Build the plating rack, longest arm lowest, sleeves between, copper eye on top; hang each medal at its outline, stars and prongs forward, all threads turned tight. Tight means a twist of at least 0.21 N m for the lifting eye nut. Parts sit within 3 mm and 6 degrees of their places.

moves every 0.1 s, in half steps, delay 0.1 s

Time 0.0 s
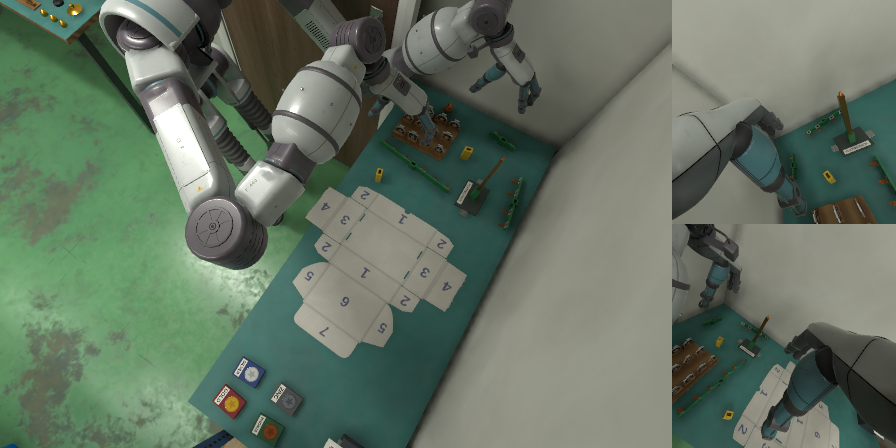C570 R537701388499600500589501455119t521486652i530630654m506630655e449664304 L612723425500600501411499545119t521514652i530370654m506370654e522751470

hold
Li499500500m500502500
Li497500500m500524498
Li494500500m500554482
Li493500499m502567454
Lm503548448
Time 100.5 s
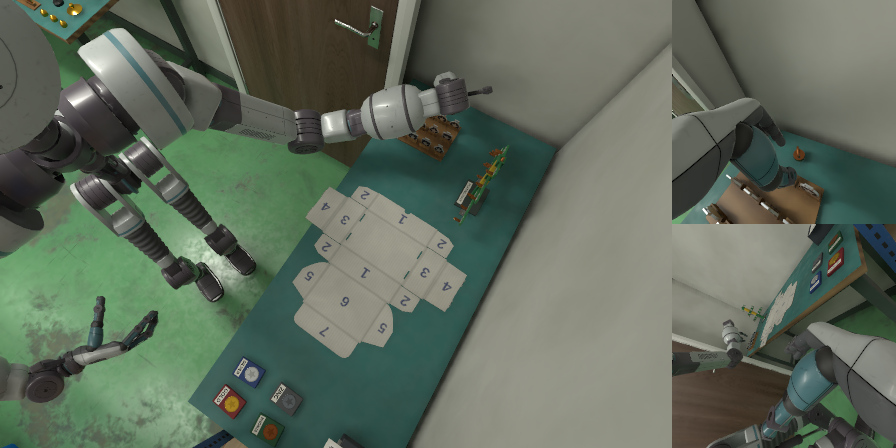C570 R349774287526502597593527475119t521486652i530630654m506630655e229692245 L593770459529595511531502405026t521474653i522409655m509446593e475755417

L493522523501472502500
L496512512501486502500
hold
L500500500
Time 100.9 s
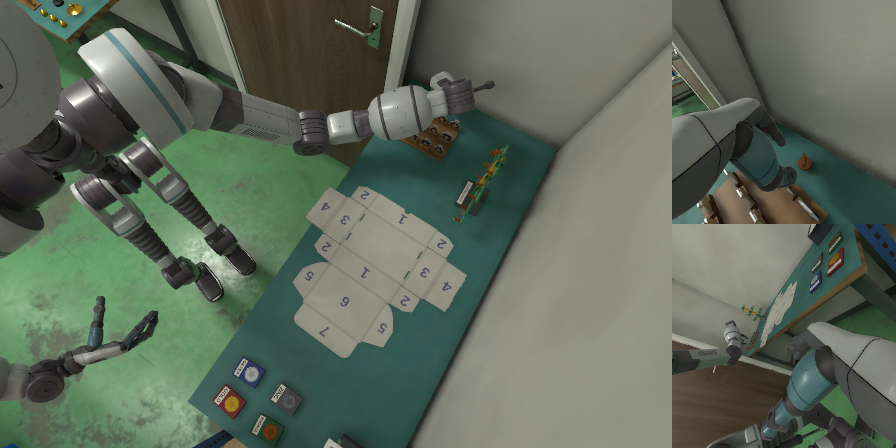C570 R349774287526502597593527475119t521486652i530630654m506630655e229692246 L592773463527595515543502410026t521474653i522409655m509446593e478753415

hold
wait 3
L504506500500490500500
L511514503500480500500
L521526503500466500500
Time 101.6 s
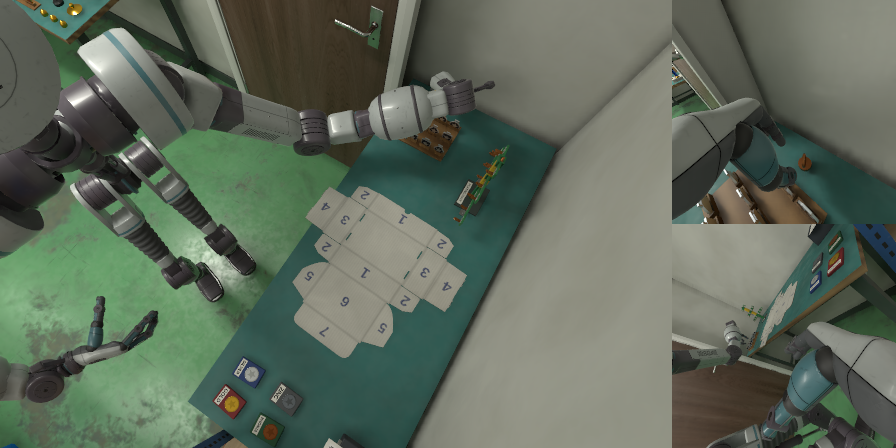C570 R349774287526502597593526475119t521486652i530630654m506630655e229692246 L592774463526595516547502412026t521474653i522409655m509446593e481751414

L528534506500454500500
L528538506500452500500
L523538507500458500500
L515536505500472500500
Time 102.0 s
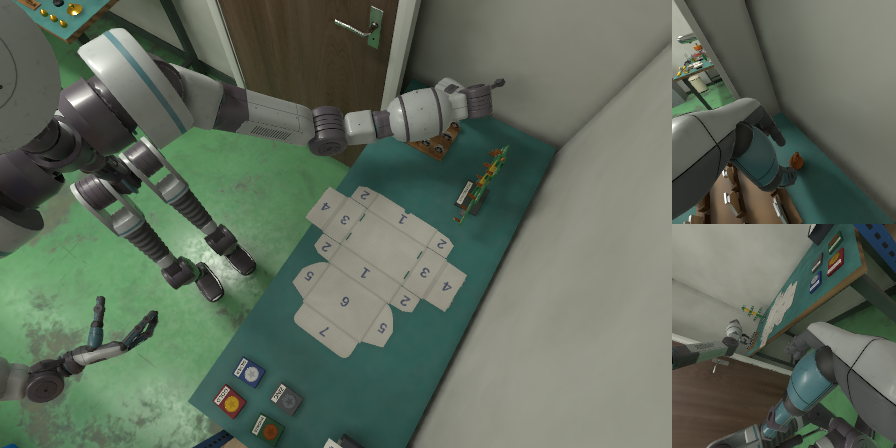C570 R349774287526502597593527475119t521486652i530630654m506630655e229692246 L597781464521595523569502428026t521474653i522409655m509446593e492739409

L508532505500488500500
L502530503
L501524502500500500500t500497500i500503500
L503514501t500494500i501506500
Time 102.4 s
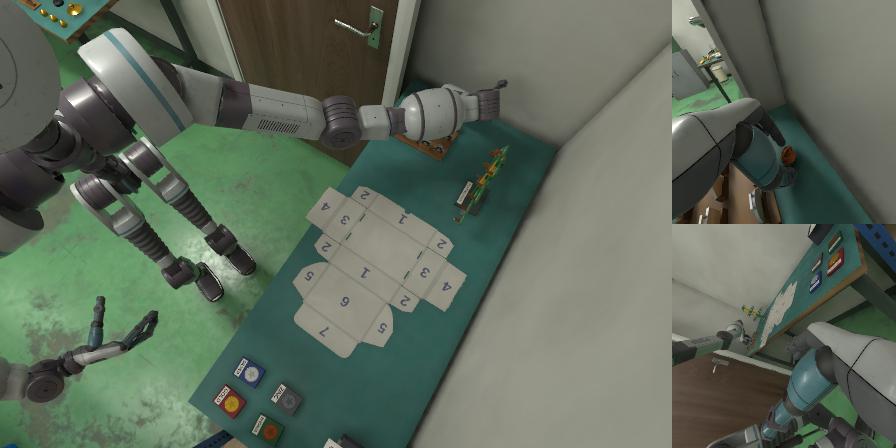C570 R349774287526502597593527475119t521486652i530630654m506630655e229692246 L598788466517595525578503438026t521474653i522409655m509446593e500729408

Li500506500
Lt500495500i500506500
Lt500495500i501506500
Lt500495500i501507500
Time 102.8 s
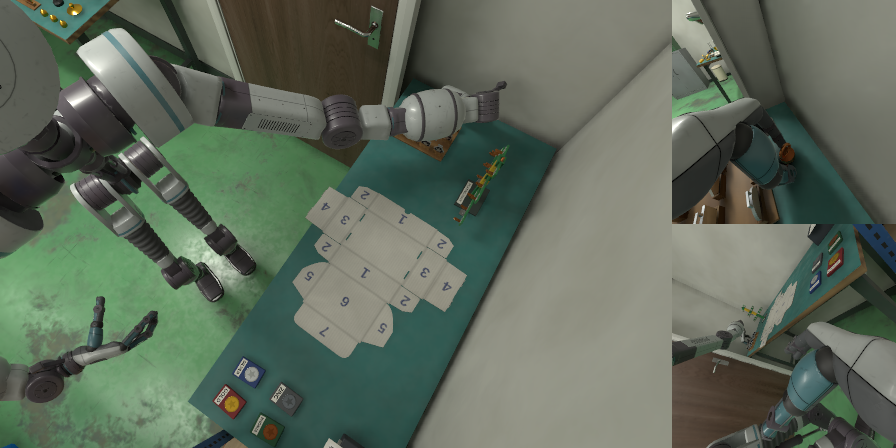C570 R349774287526502597593527475119t521486652i530630654m506630655e229692246 L599789466518595525578502438019t522470653i522415655m509446593e501728408

Lt500495500i501507500
Lt499494500i500506500
Lt499497499i500503499
Lt500494498i501506498m500500498
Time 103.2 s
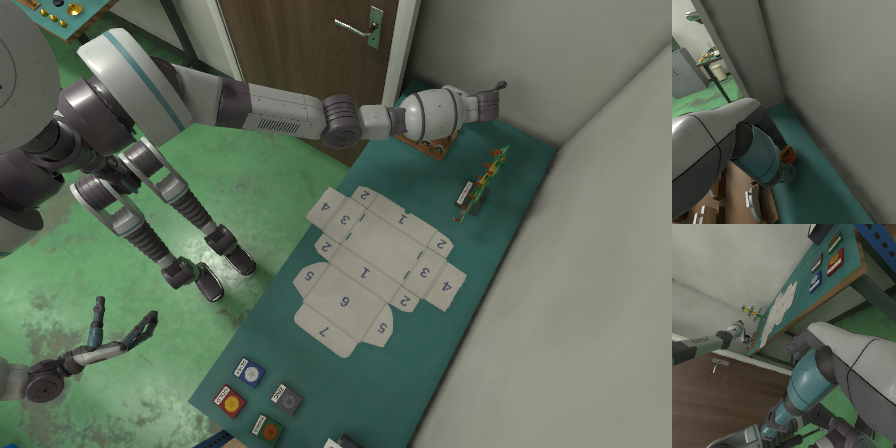C570 R349774287526502597593527475119t521486652i530630654m506630655e229692246 L599789466518595525578502438014t522468654i523422656m509446593e500728408

Lt500490497i501509497m500501496
Lt500489497
L498504501t500489498i501509498m500500496
Lm500500496
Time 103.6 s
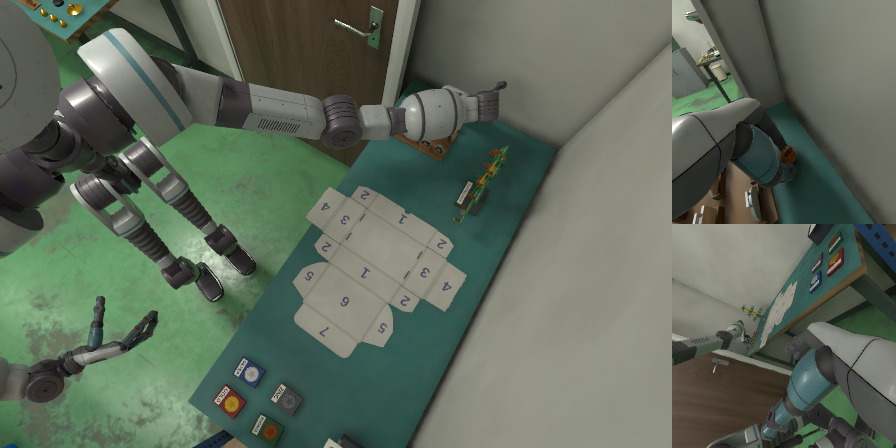C570 R349774287526502597593527475119t521486652i530630654m506630655e229692246 L599789466518595525578502438012t522467653i523423655m509446590e500728408

Lm500500496
Lm500500496
hold
Lt500492498i501507498m500500498
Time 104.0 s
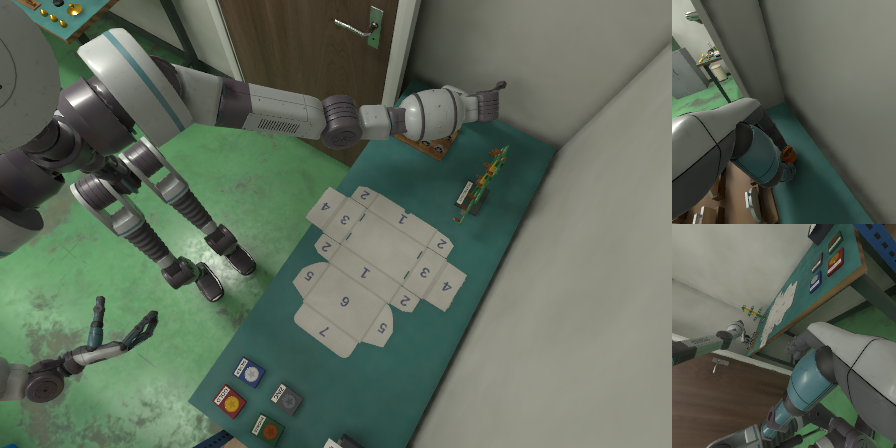C570 R349774287526502597593527475119t521486652i530630654m506630655e229692246 L599789466518595525578502438012t522467653i523423655m509446585e500728408

Lt500497499i500502499m500500501
Lt500501500i500499500m500500502
hold
Lt500501500
Lt500502500i500499500
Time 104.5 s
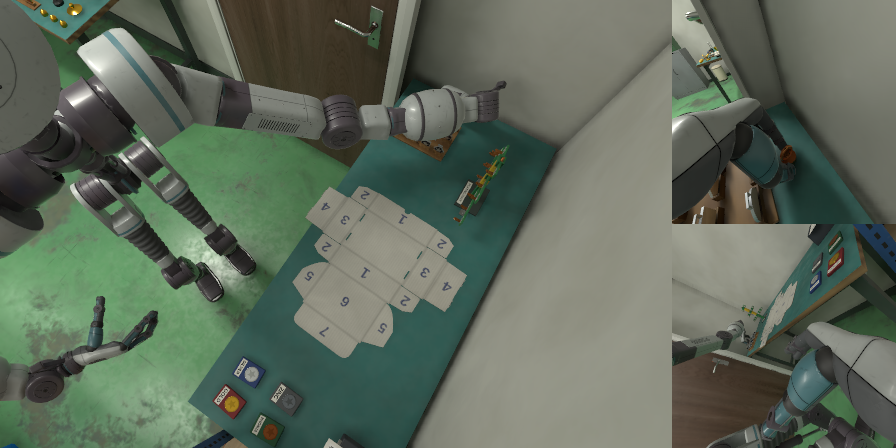C570 R349774287526502597593527475119t521486652i530630654m506630655e229692245 L599789466517595525578502438014t522468653i523421655m509446585e500728408

Lt500504500i500497500
Lt500508500i499492499m500500502
Lt500509500i499492499m500500503
Lt499508501i499495500
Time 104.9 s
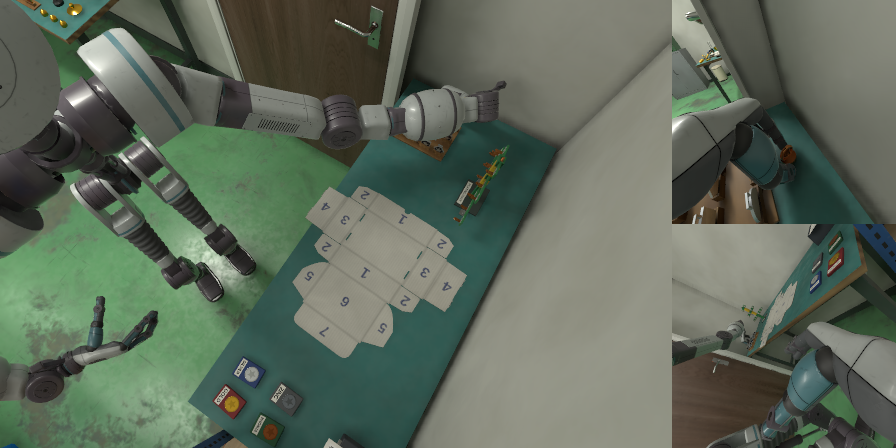C570 R349774287526502597593527475119t521486652i530630654m506630655e229692245 L599789466517595525578502438017t522470653i523418655m509446586e500728408

Lm500500503
L503506501500504500500t498504501m500500503
L506508501500508500500
L506510501501508502500m500500503
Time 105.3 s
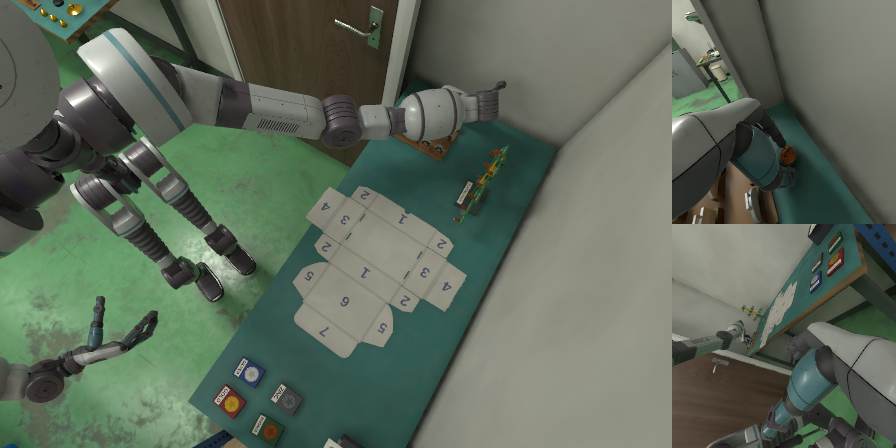C570 R349774287526502597593526475119t521486652i530630654m506630655e229692245 L599789466518595525578502437025t522475653i522413655m509446590e500728408

L503510501501508502500m500499502
L503512501
hold
Lt500497500i501505500
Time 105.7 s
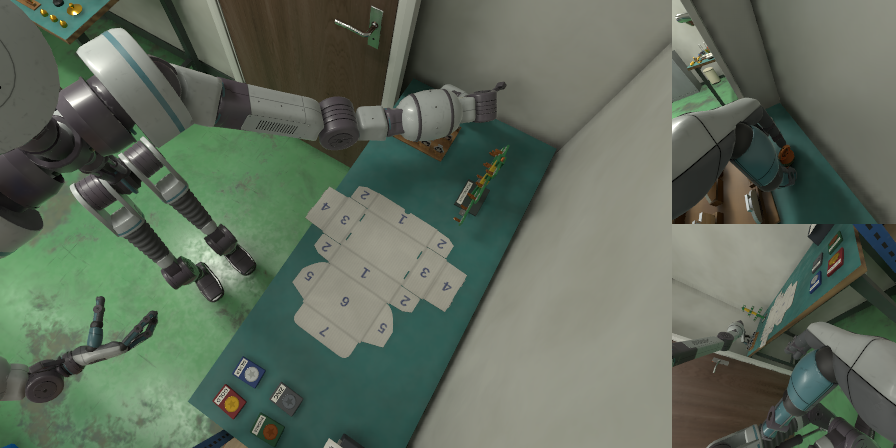C570 R349774287526502597593526475119t521486652i530630654m506630655e229692246 L599789466519595524574502433025t521474653i522413655m509446592e499731408

Lt501495500i501506500
Li501506500
Lt500495500i500506500
Lt500495500i500506500
